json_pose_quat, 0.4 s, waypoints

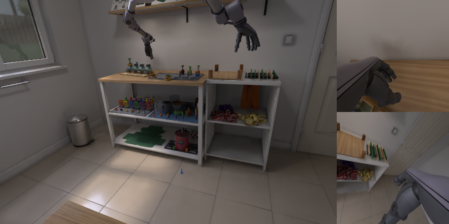R 354 -517 1130, 0 0 -100, 100 0 0, 96, tips 15 -12 123, 26 105 124, 5 106 125, -16 106 122, -40 102 103. L 274 689 1027, 7 -41 -91, -30 -88 37, 36, tips 15 -22 124, 23 -73 126, 5 -72 125, -11 -40 66, -27 -38 59. Base. Camera -520 -1294 1206, 40 84 -37, 89 -45 -6
{"right": {"position": [0.354, -0.517, 1.130], "rotation": [0.001, -0.707, -0.707, 0.000], "gripper": 0.096, "thumb": [0.015, -0.012, 0.123], "index": [0.026, 0.105, 0.124], "middle": [0.005, 0.106, 0.125], "ring": [-0.016, 0.106, 0.122], "little": [-0.040, 0.102, 0.103]}, "left": {"position": [0.274, 0.689, 1.027], "rotation": [0.200, 0.967, -0.141, 0.067], "gripper": 0.036, "thumb": [0.015, -0.022, 0.124], "index": [0.023, -0.073, 0.126], "middle": [0.005, -0.072, 0.125], "ring": [-0.011, -0.040, 0.066], "little": [-0.027, -0.038, 0.059]}, "base": [0.000, 0.000, 0.000]}

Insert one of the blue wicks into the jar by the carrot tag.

{"left": {"position": [0.219, 0.728, 1.028], "rotation": [0.102, 0.994, 0.046, 0.011], "thumb": [0.015, -0.021, 0.124], "index": [0.023, -0.072, 0.125], "little": [-0.027, -0.038, 0.060]}}
